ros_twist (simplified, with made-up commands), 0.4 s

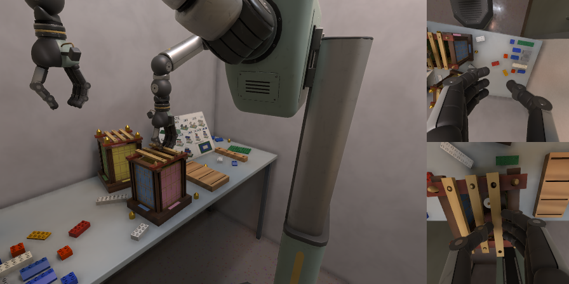R 461 -17 271, -3 2 -100, -14 -99 -1, 14, tips 0 -17 145, 23 14 147, 0 15 146, -23 15 146. L 500 318 492, 1 -1 -100, 13 99 -1, 31, tips 0 25 145, 23 -23 147, 0 -23 147, -23 -24 147. Base. Camera -96 644 604, 42 -84 -34, -89 -46 4

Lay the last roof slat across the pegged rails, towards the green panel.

right_twist: {linear: {x: -0.001, y: 0.001, z: -0.026}, angular: {x: 0.00, y: 0.00, z: 0.00}}
right_gripper: {position: 0.000}
right_thumb: {thumb_x: 0.000, thumb_y: 0.000, thumb_z: 0.000}
right_index: {index_x: 0.000, index_y: 0.000, index_z: 0.000}
right_middle: {middle_x: 0.000, middle_y: 0.000, middle_z: 0.000}
right_ring: {ring_x: 0.000, ring_y: 0.000, ring_z: 0.000}
left_twist: {linear: {x: 0.000, y: 0.000, z: 0.000}, angular: {x: 0.00, y: 0.00, z: 0.00}}
left_gripper: {position: 0.030}
left_thumb: {thumb_x: 0.000, thumb_y: 0.000, thumb_z: 0.000}
left_index: {index_x: 0.000, index_y: 0.000, index_z: 0.000}
left_middle: {middle_x: 0.000, middle_y: 0.000, middle_z: 0.000}
left_ring: {ring_x: 0.000, ring_y: 0.000, ring_z: 0.000}
cmd_vel: {linear: {x: 0.000, y: 0.000}, angular: {z: 0.000}}
